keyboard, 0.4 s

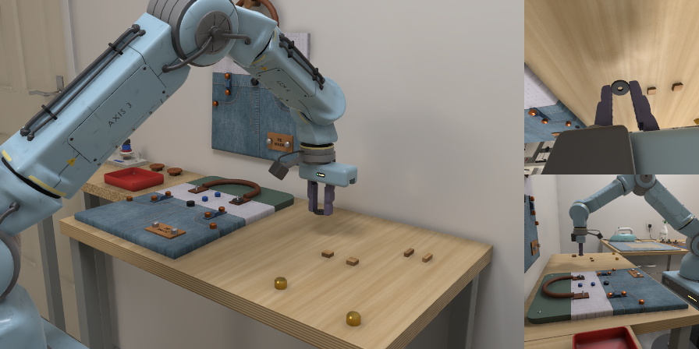R 100 332 961, 0 100 0, 76 0 -65, 23. Camera 393, 0 27 96, 100 1 0

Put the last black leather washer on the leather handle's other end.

> a68 w63 x23
